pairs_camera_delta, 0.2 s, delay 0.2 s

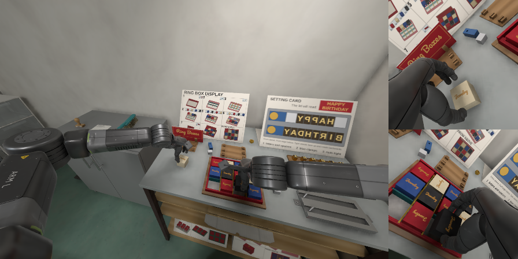R 188 198 503, 2 81 58, 24 -57 79, 44, tips 15 16 124, 24 75 126, 7 75 125, -10 42 56, -22 42 51. L -63 130 649, 2 82 58, -39 54 -75, 56, tips 15 -11 124, 24 -82 126, 7 -82 125, -10 -40 66, -21 -40 59. Base. Head 15 31. Camera 543, -2 -82 -58

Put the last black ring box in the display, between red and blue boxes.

R: position x=+1 y=+8 z=+4 rotation rx=+4.9 ry=-1.0 rz=+2.9 grip=-15 thumb thumb_x=+1 thumb_y=+8 thumb_z=-1 index index_x=-1 index_y=-4 index_z=-1 middle middle_x=+0 middle_y=-4 middle_z=-1 ring ring_x=+0 ring_y=-1 ring_z=+1 little little_x=+0 little_y=+0 little_z=+0 | L: position x=+0 y=+0 z=+0 grip=+1 thumb thumb_x=+0 thumb_y=+0 thumb_z=+0 index index_x=+0 index_y=+0 index_z=+0 middle middle_x=+0 middle_y=+0 middle_z=+0 ring ring_x=+0 ring_y=+0 ring_z=+0 little little_x=+0 little_y=+0 little_z=+0 | base forward=+0 left=+0 turn_left=+0.0
